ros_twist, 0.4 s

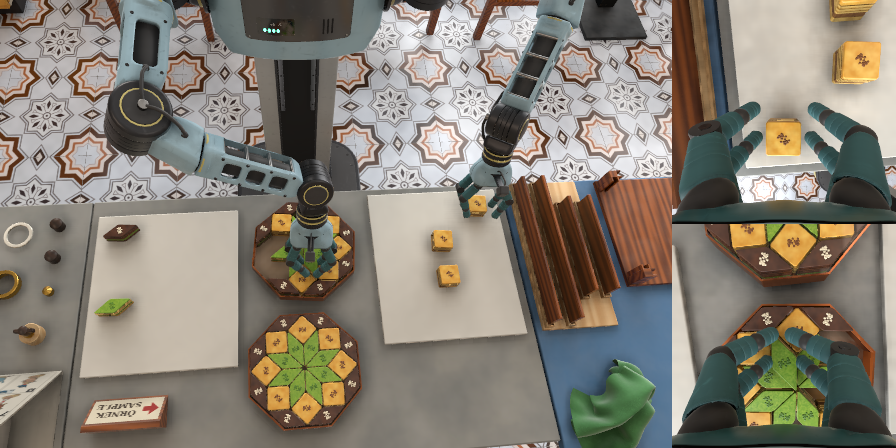R 480 8 820, 39 -3 -92, -8 -100 0, 5, tips 19 -13 128, 19 9 127, -19 21 130, -19 -20 131. L 355 400 809, 39 -3 -92, -8 -100 0, 49, tips 19 32 131, 19 -32 131, -19 -33 131, -19 32 131. Base. Camera 823 -18 1808, -40 8 -91, 7 100 6

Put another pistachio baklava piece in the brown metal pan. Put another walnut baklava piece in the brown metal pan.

right_twist: {linear: {x: 0.001, y: 0.000, z: -0.002}, angular: {x: 0.00, y: 0.00, z: 0.00}}
right_gripper: {position: 0.035}
right_thumb: {thumb_x: 0.000, thumb_y: -0.031, thumb_z: 0.009}
right_index: {index_x: 0.000, index_y: 0.041, index_z: 0.011}
right_middle: {middle_x: 0.000, middle_y: 0.041, middle_z: 0.012}
right_ring: {ring_x: 0.000, ring_y: -0.045, ring_z: 0.012}
left_twist: {linear: {x: 0.000, y: -0.001, z: -0.002}, angular: {x: 0.00, y: 0.00, z: 0.00}}
left_gripper: {position: 0.027}
left_thumb: {thumb_x: 0.000, thumb_y: -0.014, thumb_z: -0.002}
left_index: {index_x: 0.000, index_y: 0.021, index_z: -0.005}
left_middle: {middle_x: 0.000, middle_y: 0.022, middle_z: -0.004}
left_ring: {ring_x: 0.000, ring_y: -0.022, ring_z: -0.004}
cmd_vel: {linear: {x: 0.000, y: 0.000}, angular: {z: 0.000}}
